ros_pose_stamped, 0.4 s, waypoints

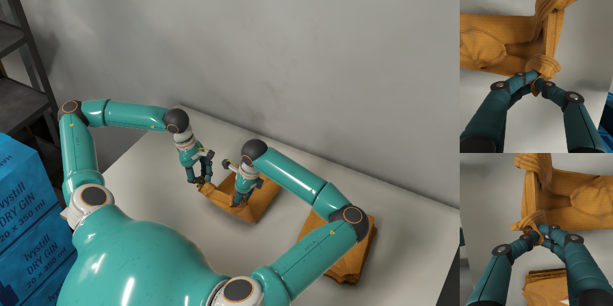R 432 39 156, 4 25 -97, 99 13 7, 0, tips 0 -2 144, 12 9 148, -12 11 144. L 427 181 154, 10 -23 -97, -99 -13 -7, 0, tips 0 5 144, 12 -6 147, -12 -12 145. Camera -362 -589 1327, 55 46 -70, 60 -80 -5
right_pose: {position: {x: 0.4317, y: 0.0392, z: 0.1563}, orientation: {x: -0.652, y: -0.747, z: -0.108, w: 0.069}}
right_gripper: {position: 0.0000}
right_thumb: {thumb_x: 0.0000, thumb_y: -0.0022, thumb_z: 0.1444}
right_index: {index_x: 0.0115, index_y: 0.0095, index_z: 0.1479}
right_middle: {middle_x: -0.0115, middle_y: 0.0109, middle_z: 0.1444}
left_pose: {position: {x: 0.4271, y: 0.1810, z: 0.1544}, orientation: {x: 0.742, y: -0.659, z: 0.112, w: 0.052}}
left_gripper: {position: 0.0000}
left_thumb: {thumb_x: 0.0000, thumb_y: 0.0052, thumb_z: 0.1438}
left_index: {index_x: 0.0115, index_y: -0.0064, index_z: 0.1470}
left_middle: {middle_x: -0.0115, middle_y: -0.0119, middle_z: 0.1448}

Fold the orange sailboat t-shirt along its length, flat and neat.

right_pose: {position: {x: 0.4315, y: 0.0389, z: 0.1567}, orientation: {x: -0.652, y: -0.747, z: -0.108, w: 0.068}}
right_thumb: {thumb_x: 0.0000, thumb_y: 0.0246, thumb_z: 0.1257}
right_index: {index_x: 0.0115, index_y: -0.0184, index_z: 0.1330}
right_middle: {middle_x: -0.0115, middle_y: -0.0059, middle_z: 0.1365}
left_pose: {position: {x: 0.4270, y: 0.1810, z: 0.1554}, orientation: {x: 0.742, y: -0.659, z: 0.112, w: 0.052}}
left_thumb: {thumb_x: 0.0000, thumb_y: -0.0197, thumb_z: 0.1277}
left_index: {index_x: 0.0115, index_y: 0.0185, index_z: 0.1327}
left_middle: {middle_x: -0.0115, middle_y: 0.0058, middle_z: 0.1360}
